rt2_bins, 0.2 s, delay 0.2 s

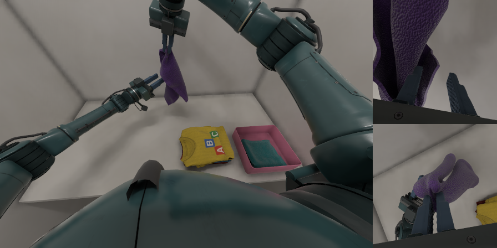R 615 -74 1163, 36 14 -92, -30 -92 -25, 7. L 658 -24 1026, 51 -85 14, 86 51 1, 39. Base. Head -14 50. Camera 104 -19 1335, 62 -16 -77, -24 -97 0

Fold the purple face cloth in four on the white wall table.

0 128 128 128 128 128 128 244 133 121 129 128 128 128 165 128 128 128 128 128
